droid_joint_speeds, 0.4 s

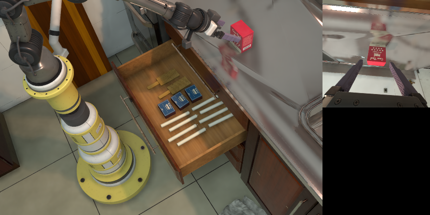R joints -25 13 65 51 62 19 -79, 538 327 431, 46 53 -71, -76 65 0, 80. Camera 722 -443 1268, -30 44 -85, 92 35 -15

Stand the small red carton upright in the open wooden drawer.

[0.00, 0.04, -0.01, -0.02, 0.00, 0.00, 0.00, 0.00]
